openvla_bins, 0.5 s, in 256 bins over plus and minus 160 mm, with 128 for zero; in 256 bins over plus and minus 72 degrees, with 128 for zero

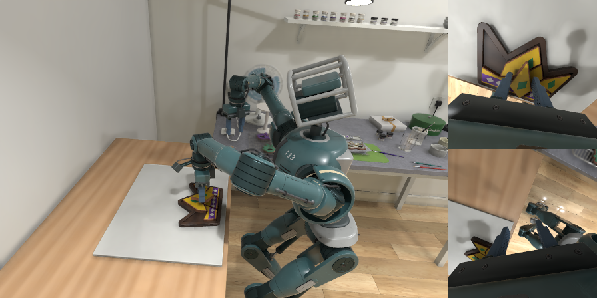R 47 -81 1219, -5 87 48, 86 -21 47, 54. L -82 162 993, -5 87 49, -14 -50 86, 40. Base. Camera 695, 6 -87 -49

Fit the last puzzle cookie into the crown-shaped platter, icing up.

128 128 128 128 128 128 125 115 159 80 130 98 112 84 128 128 128
